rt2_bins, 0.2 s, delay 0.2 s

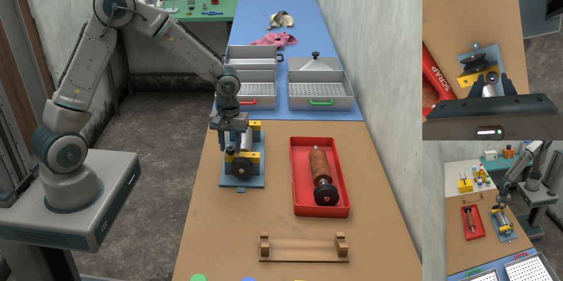R 466 247 958, 2 0 -100, -99 11 -2, 39. Camera 646 -730 1647, -20 81 -55, 98 20 -5

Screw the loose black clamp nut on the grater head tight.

0 128 128 128 126 128 213 166
